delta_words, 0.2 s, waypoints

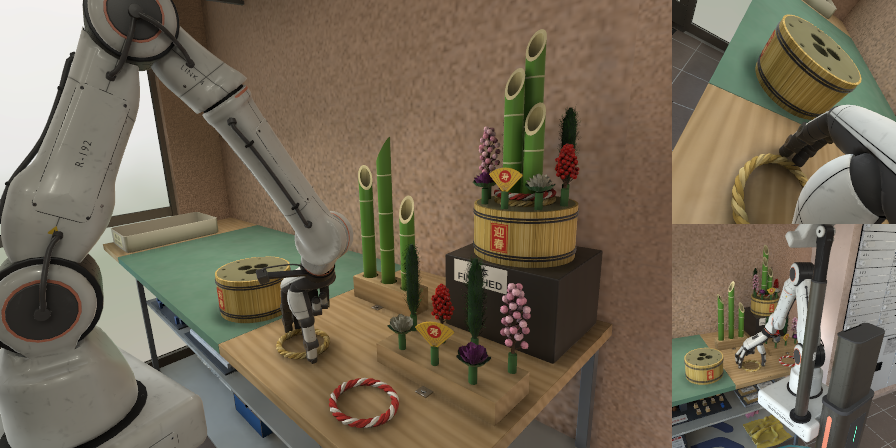R -104 441 793, -1 100 0, -38 -1 93, 113, tips 22 2 177, 34 138 179, 9 136 178, -14 58 85, -30 57 77. Base. Camera 461, -2 23 97, 100 7 0

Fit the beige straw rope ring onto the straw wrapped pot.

R down 1 tipaway 0 close 15t500504500i500499500m500495500r500501496l500501497 B500500500
